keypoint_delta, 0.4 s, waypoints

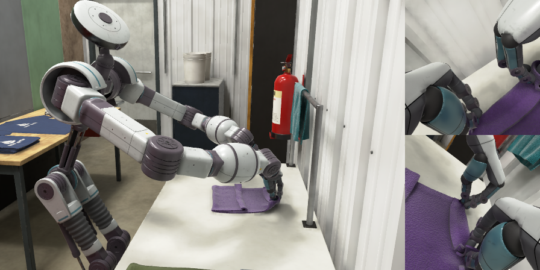R 314 662 1438, 18 98 8, 40 -14 90, 3, tips 22 49 151, 29 73 154, 6 72 154. L 319 661 1584, 10 99 -1, -99 10 13, 0, tips 22 -56 151, 33 -65 154, 6 -65 152. Base. Camera 1502, 0 26 97, 100 0 0

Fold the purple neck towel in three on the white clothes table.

R497500493492504482508498518t499486502i500505500m500506501 L500500500t503476488i496517492m501508496 B500500500
